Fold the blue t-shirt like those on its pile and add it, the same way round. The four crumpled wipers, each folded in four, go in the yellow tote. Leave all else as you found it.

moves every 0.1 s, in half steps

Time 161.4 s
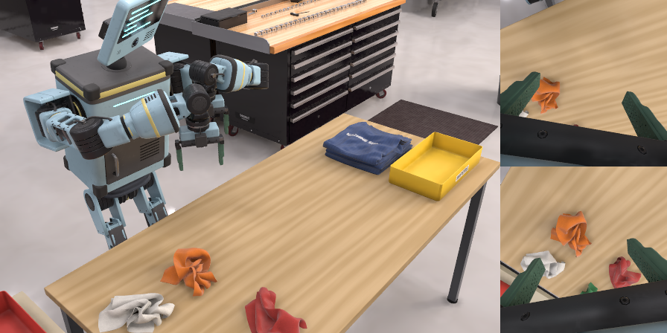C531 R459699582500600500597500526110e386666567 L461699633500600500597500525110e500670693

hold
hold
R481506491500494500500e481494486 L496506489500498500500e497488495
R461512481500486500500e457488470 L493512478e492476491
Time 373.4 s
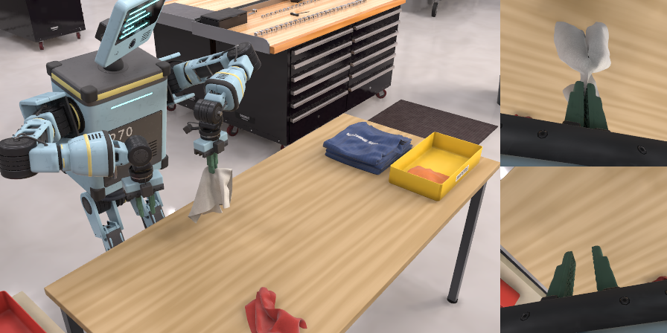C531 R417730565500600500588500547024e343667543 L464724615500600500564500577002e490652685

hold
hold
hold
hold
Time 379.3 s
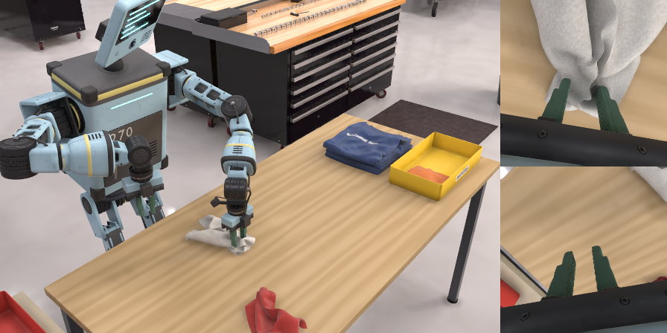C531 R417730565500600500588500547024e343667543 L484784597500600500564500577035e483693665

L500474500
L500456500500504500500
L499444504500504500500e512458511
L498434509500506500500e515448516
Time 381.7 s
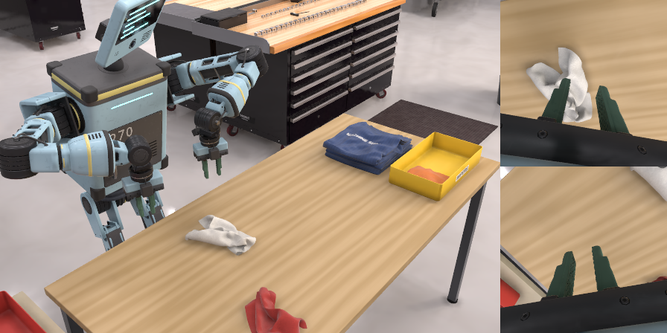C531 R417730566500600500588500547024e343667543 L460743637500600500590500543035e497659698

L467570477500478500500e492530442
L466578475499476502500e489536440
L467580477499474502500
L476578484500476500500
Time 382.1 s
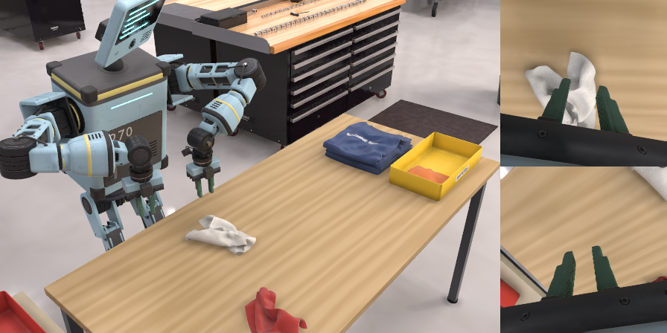C531 R417730565500600500588500547024e343667543 L453760632500600501580500559035e495667686

L485574492500480500500
L494566498499488502500
L498558499e496536486
L500554500e496530486
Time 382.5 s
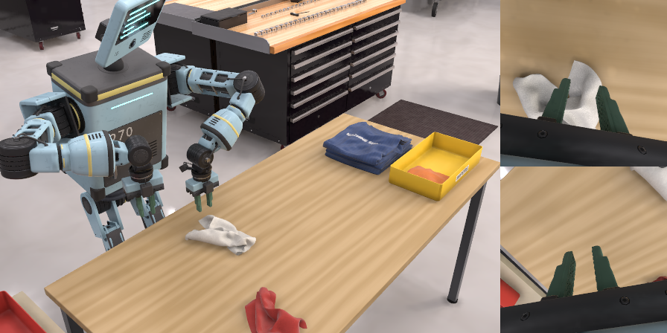C531 R417730566500600500588500547024e343667543 L452773632499600501576500565035e494677681

L500552500498500499500
L499546502
L501530498
L500516500
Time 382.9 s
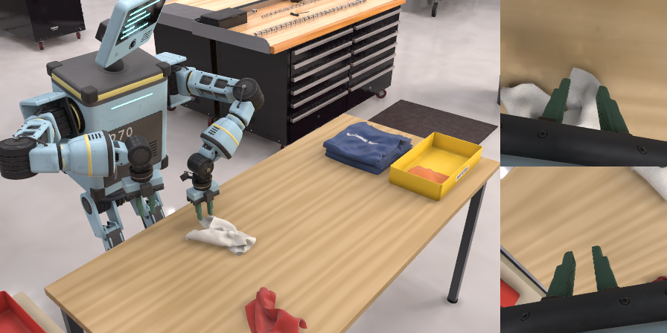C531 R417730565500600500588500547024e343667543 L452782632500600500576500565035e493683679

hold
hold
hold
L501504498
L501508498
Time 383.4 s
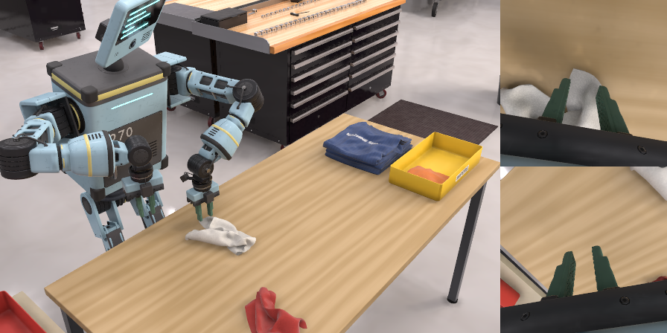C531 R417730565500600500588500547024e343667543 L452783631500600500576500565035e493684679

L500512500
L500516500
L501518498
L501518498
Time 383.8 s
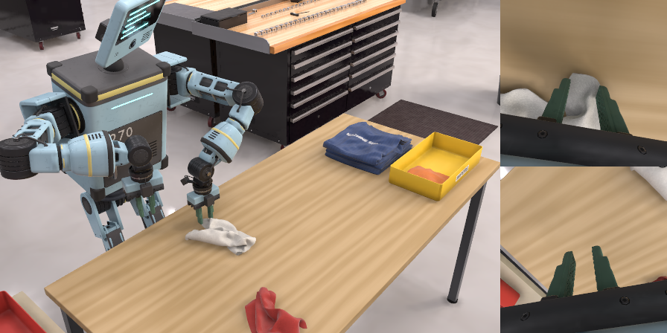C531 R417730565500600500588500547024e343667543 L452786631500600500576500565035e493686678

L501514498
L500510500500498500497
hold
L500504500500500500500
hold
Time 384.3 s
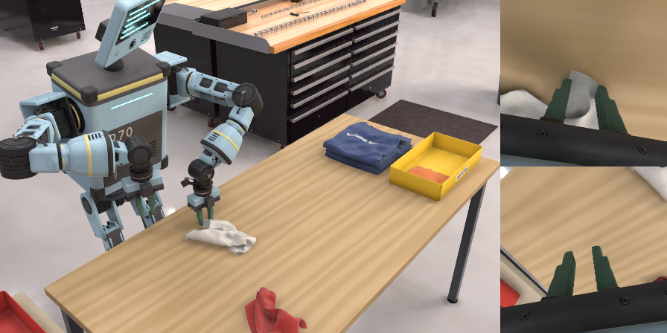C531 R417730566500600500588500547024e343667543 L452787631500600500575500566033e492687678

hold
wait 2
L502504501500500500497
hold
L500504500500500500497
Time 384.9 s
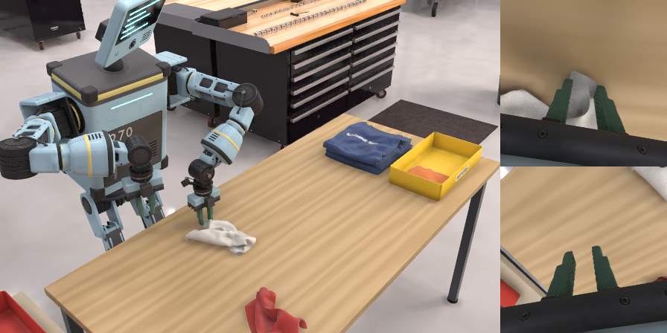C531 R417730566500600500588500547024e343667543 L452787631500600500575500566028e493687678

hold
L500504500500500500497
hold
L500504503500500500497
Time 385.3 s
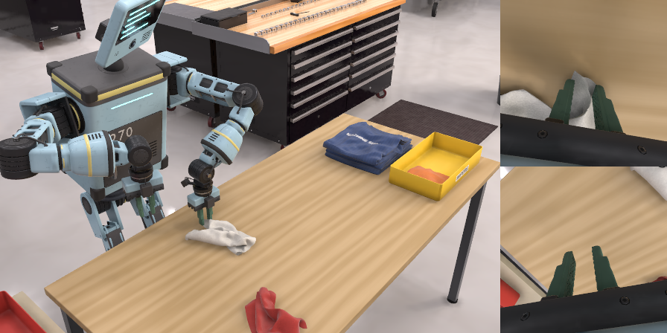C531 R417730566500600500588500547024e343667543 L452787631500600500575500566023e493688678

hold
L502504501500500500497
hold
L500504500501500498497
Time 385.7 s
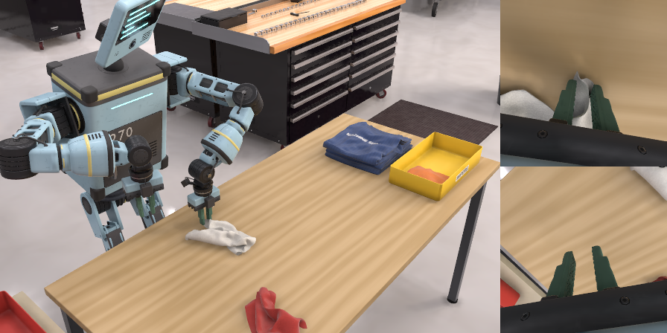C531 R417730566500600500588500547024e343667543 L452787631500600500575500566018e493688678

hold
L499504502500500500497
hold
L499504502500500500497
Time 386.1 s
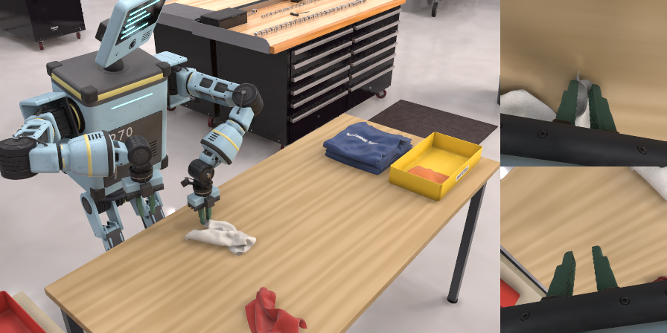C531 R417730566500600500588500547024e343667543 L452787631500600500575500566014e493688678

hold
L500504500500500500497
hold
L502504501502500501497
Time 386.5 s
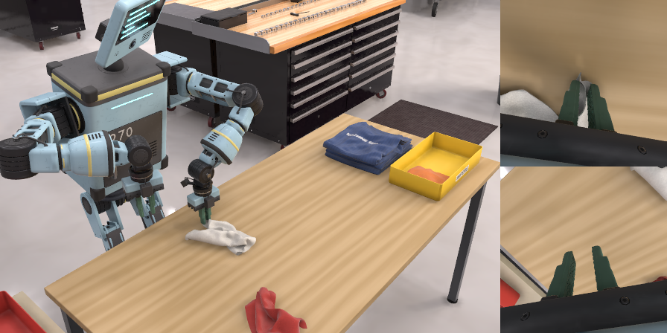C531 R417730566500600500588500547024e343667543 L452787631500600500575500566010e493688678

hold
L500504500500500500497
hold
hold
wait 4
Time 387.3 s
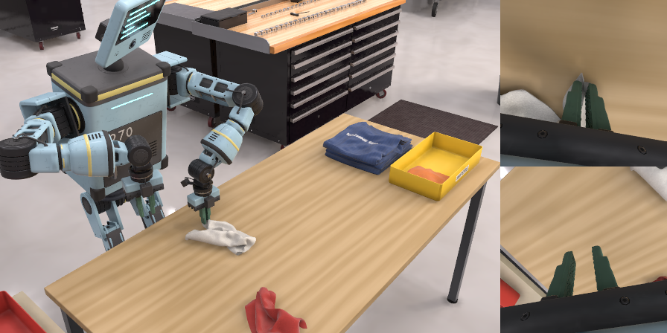C531 R417730566500600500588500547024e343667543 L452787631500600500575500566007e493688678

R500500500500506500510 L502494501500504500500
R500500503500516500500 L500482503500506500500e500480500
R504500511499526502500 L500466503500508500500
R504502520499532502500 L502454504500512500495
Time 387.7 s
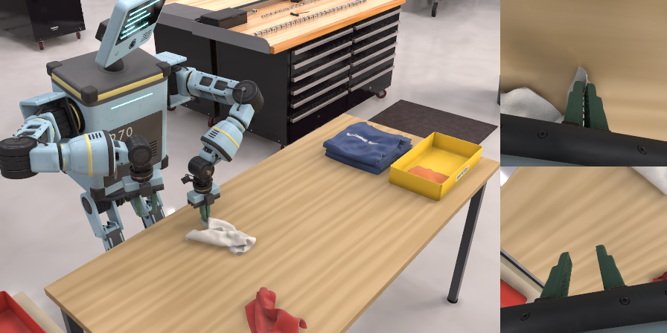C531 R417730566500600500593500537034e344667543 L452783632500600500578500563004e493684678

R504504522500534500500 L505454507502516501500
R504504520500536500500 L505462507503518500500
R505506518500536500500e514492505 L506470508501520498500
R507508519500536500500 L509476511500522500500
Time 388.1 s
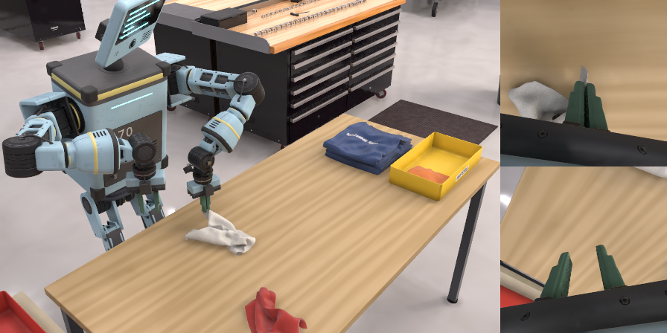C531 R418731571500600500599500511034e347666544 L453775633500600500585500552002e494678681

R509508524500536500500 L512476513500524500500
R509512526500536500500 L514478518500524500500
R510514528500536500500 L516476522500524500500
R512516529500536500500 L517478523502524501500
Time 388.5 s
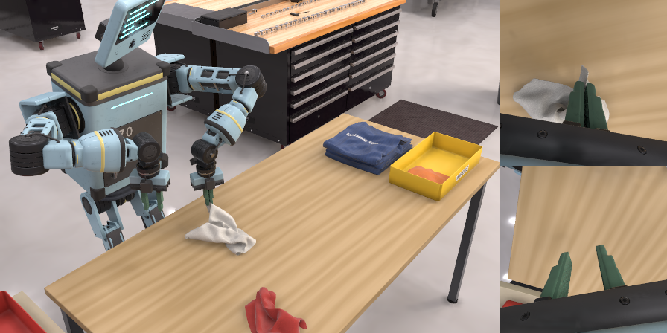C531 R420733576500600500599500484034e351666544 L456770637500600500593500536002e496673687

R513518530500536500500 L518478522503524500500e507474525
R512518532500536500500 L520480523501524498500
R511518533500536500500 L519480524500524500500e511492539
R513518533500536500500 L519482524500524500500e514508547
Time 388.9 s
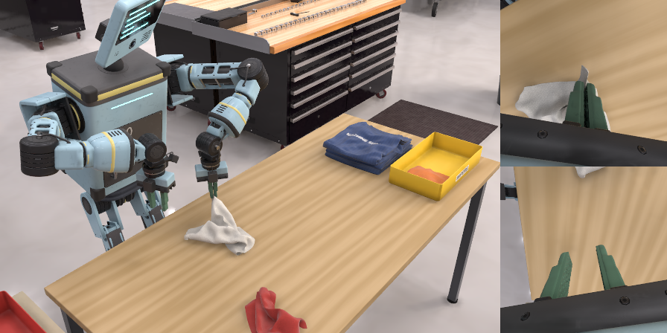C531 R423737583500600500591500458034e357667546 L460765641500600500598500519002e498669694

R513518533499538502500e535498512 L517488523502524501500
R512518532499538502500e532498512 L518492522502524501500
R512518529498536499500e528502511 L517490520500524500500
R510520531500536500500e528506511 L516492522500524500500
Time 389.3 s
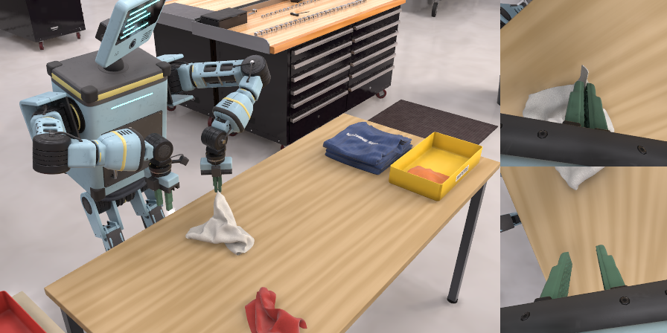C531 R426741590500600499576500435034e364667548 L464763646500600500600500501002e500669701

R511520533500536500500 L516496522501524498500e508508534
R513520533500536500500 L517494523501526498500e508520542
R515522534500536500500 L517496523500524500500
R515520534498538499500 L518494522500524500500
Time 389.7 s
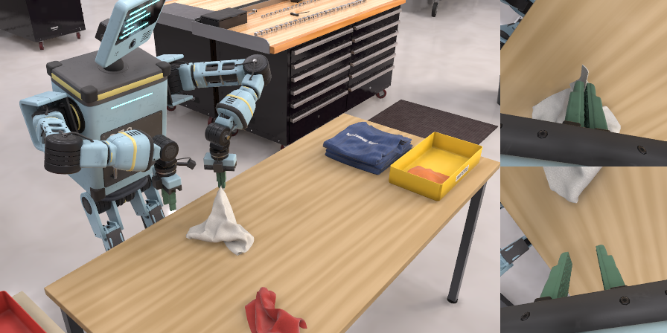C531 R429745597500600500555500417034e371669551 L468761651500600500598500482002e502671709

R512524535500536500500 L517498523500524500500
R512522535500536500500 L517496523500524500500
R512524535500536500500 L517498523500524500500e502508537
R513524533500536500500 L517498523502524501500e503518540
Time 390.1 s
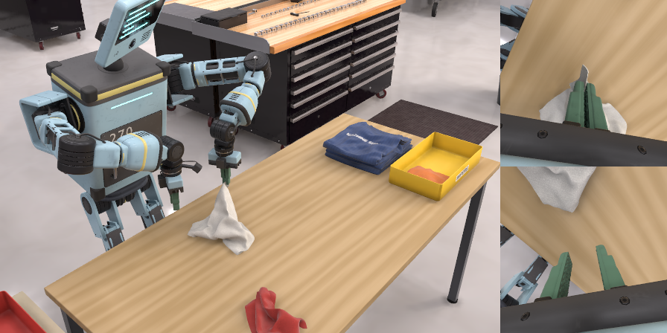C531 R432751604500600500531500405034e378672555 L472761656500600500594500465002e502671717

R510520528500530500500 L514500520502520501500e501516533
R508512521498520499500 L511498512500514500500
R504508511500510500500 L506500505
hold
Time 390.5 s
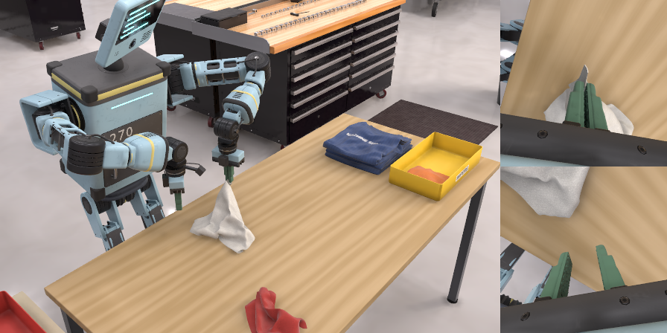C531 R434754609499600500515500401034e383674557 L474761659500600500589500455002e502673722

L500500500
hold
L500500500500502500500
R500500500500500497526 L500498500
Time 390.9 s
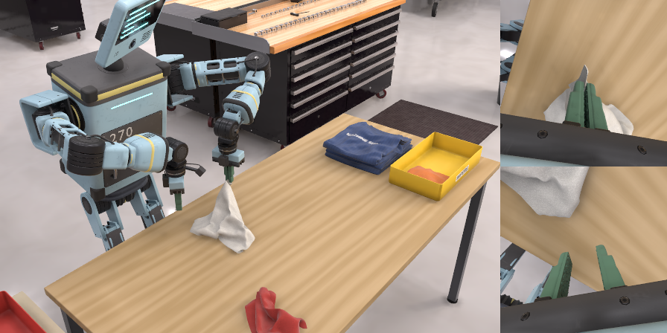C531 R434754609499600500515500401034e383674557 L474761659500600500589500455002e502673722

R500498497501498493500 L500488497500502500500
R500496494502496486500 L501474496500504500500
R501496493506494476500 L504458490500506500500
R501494493507492471500 L508444485501506498500
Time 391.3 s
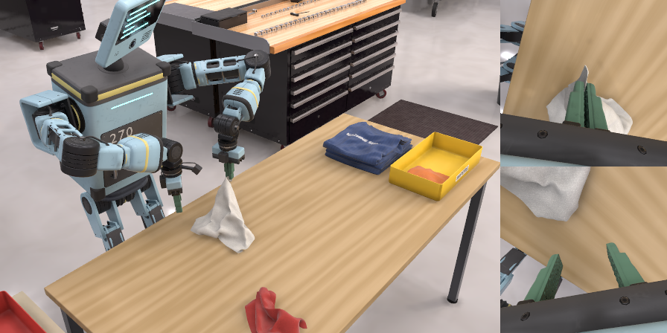C531 R434753608510599502517500402060e378674554 L474755658500600500588500452002e502671723

R501494490507494471500 L510438482501506498500
R501492490507494471500e452504473 L512438481500506500500
R502494491507492471500e450506475 L511440478500506500500e494466495
R502492491507492474500 L511438478500506500500e494466492
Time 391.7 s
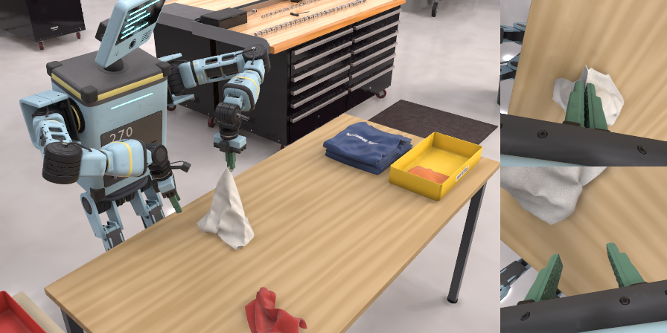C531 R434752606531595507523500403060e367675548 L477742654500600500586500448002e501664722

R502494491508492475500 L513438477500506500500e494470492
R504494490510492474500 L516440476500506500500e494474492
R505492488510492474500 L518440473500506500500
R505494488508492475500 L518442473502506501500
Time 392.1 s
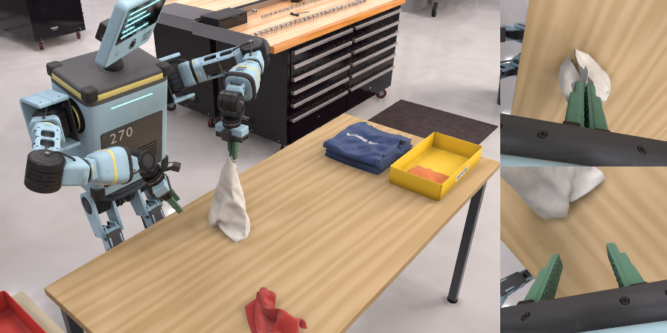C531 R435750604548587515529501404060e356679544 L480729648500600500583500445002e499658720

R506496487509494478500 L518444473
R506494487507494480500 L518442473500504500500
R509494487507492480500 L519442472500504500500
R509494487509492478500 L519444472501506498500e490472478
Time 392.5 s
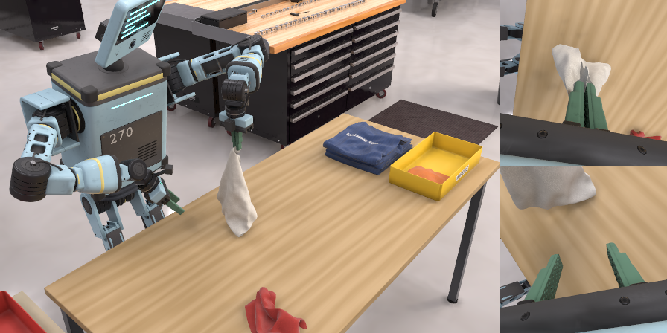C531 R436749601560577522534500406060e346684542 L484716642500600500581500442002e498654717

R509494487509494478500 L521446470
R512494486510492477500 L519444469498504499500
R516494488511492475500 L521446468500506500500
R518494486511492472500 L523446467500506500500
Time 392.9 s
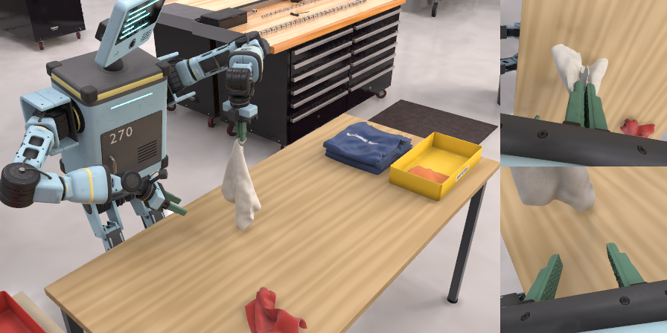C531 R439748598570564531540500408060e338688542 L488704636500600500579500439002e496649711

R519494487514490472500 L522448466500504500500
R520496486516490469500 L522448466500504500500e487478470
R522496484516490469500 L521450468500506500500e485478468
R522498484518490471500 L521454470e485480466
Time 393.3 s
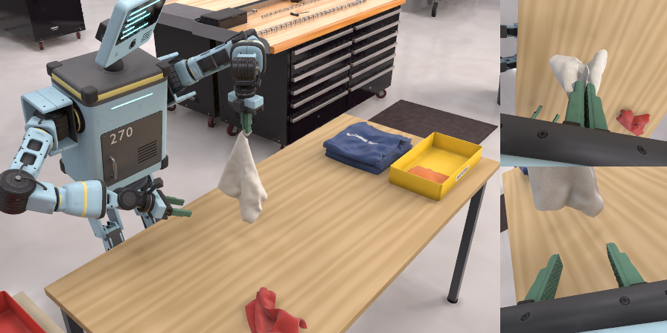C531 R443747595579544542547500411060e334693542 L493693629500600500577501436002e493645704

R525494484518488471500 L521456470498504499500e487486467
R522500484517490472500 L519466472500506500500e488492468
R520498486514492475500 L516476476
R514500491510494482500e510528504 L510486485
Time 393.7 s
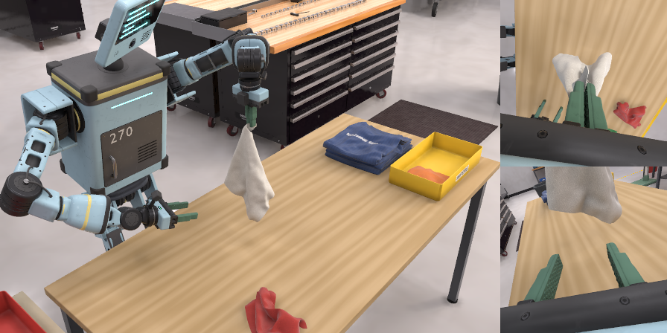C531 R447746592583522552553500415060e338696543 L497685623499600500575501433002e490643698

R507498495505496491500e503518503 L504492493498502499500
R501500498e500508500
Re500498500
hold
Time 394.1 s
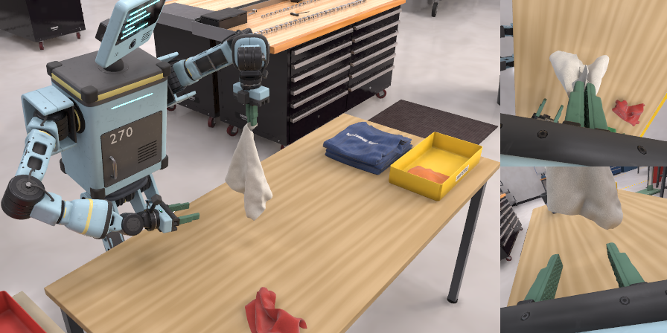C531 R448746591582517554555500416060e339698543 L497684622500600500574500433002e490643697

hold
hold
hold
hold
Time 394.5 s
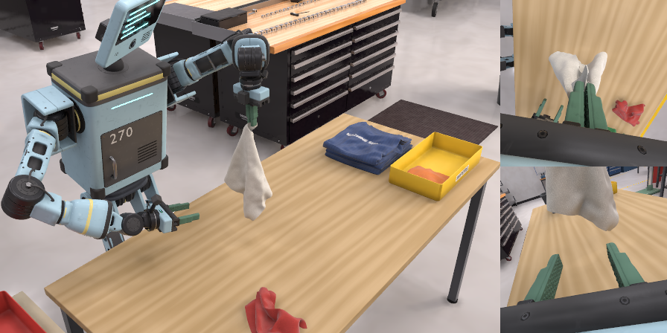C531 R448746591582517554555500416060e338698543 L497684622500600500574500433002e490643697

hold
hold
hold
hold
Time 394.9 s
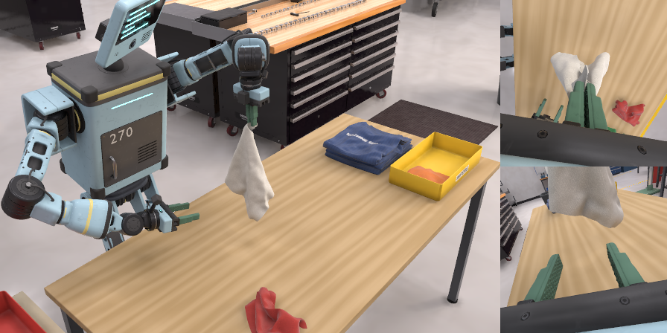C531 R448746591582517554555500416060e338698543 L497684622500600500574500433002e490643697

hold
hold
hold
hold
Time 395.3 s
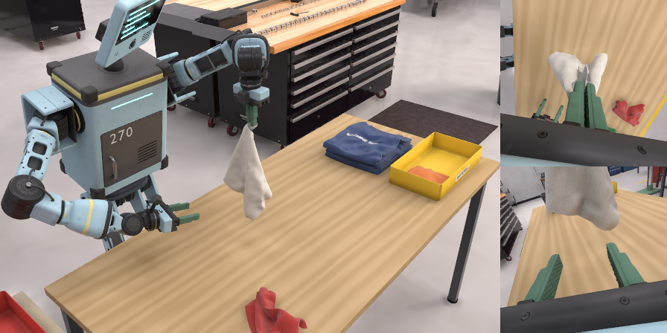C531 R448746591582517554555500416060e338698543 L497684622500600500574500433002e490643697

hold
hold
hold
hold
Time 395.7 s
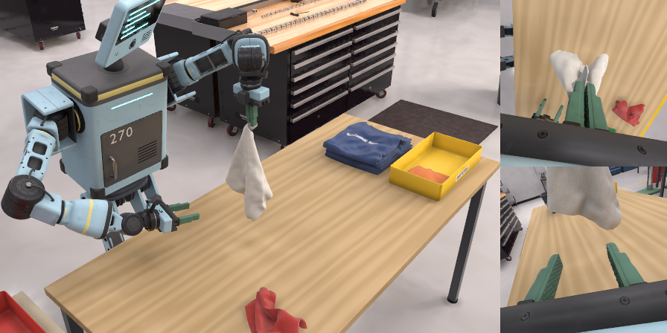C531 R448746591582517554555500416060e338698543 L497684622500600500574500433002e490643697

hold
hold
hold
hold
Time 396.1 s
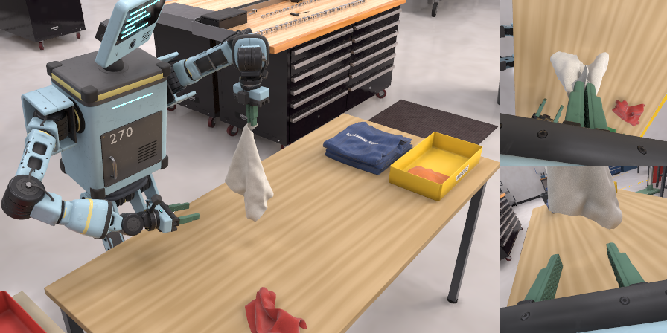C531 R448746591582517554555500416060e338698543 L497684622500600500574500433002e490643697

hold
hold
hold
hold
